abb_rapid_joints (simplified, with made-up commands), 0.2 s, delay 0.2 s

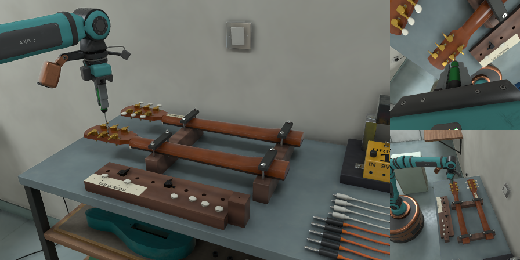R joints 16 9 79 0 92 -161, 725 -193 195, 0 0 -100, -58 -82 0, 20. Base. Camera -72 -845 555, 83 37 -42, 39 -92 -4
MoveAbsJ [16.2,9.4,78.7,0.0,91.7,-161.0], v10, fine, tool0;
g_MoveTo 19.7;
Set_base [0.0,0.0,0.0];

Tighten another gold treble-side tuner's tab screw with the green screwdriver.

MoveAbsJ [16.2,9.5,78.8,0.1,91.7,-133.7], v10, fine, tool0;
g_MoveTo 0.4;
Set_base [-0.2,0.0,0.0];
